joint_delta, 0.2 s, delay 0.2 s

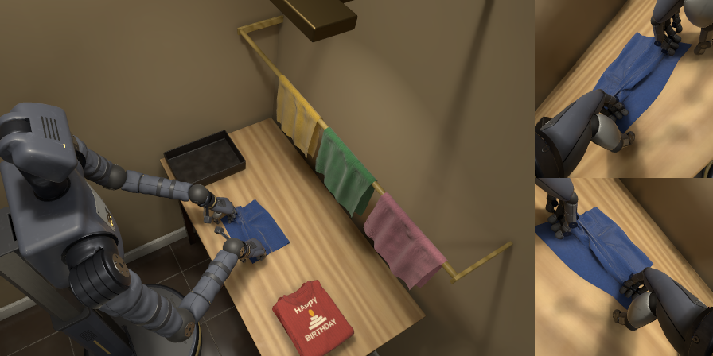R joints 17 16 -39 79 10 -54 26, 516 -112 817, -10 -3 -99, 97 22 -10, 33, tips 15 23 124, 21 71 125, 4 71 125, -12 71 122, -28 73 109. L joints 16 15 -42 80 9 -55 27, 501 79 818, -10 2 -99, -96 26 10, 33, tips 15 -23 124, 21 -71 125, 4 -71 125, -12 -71 122, -28 -73 109. Torso joints 881. Base. Camera 190 -693 2248, 33 49 -81, 86 -50 4

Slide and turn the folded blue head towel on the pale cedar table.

R472509500535484492513499t500500500i500500500m500500500r500501500l500500500 L479508500526488495509499t500500500i500500499m500500500r500500500l500499500 B500500500
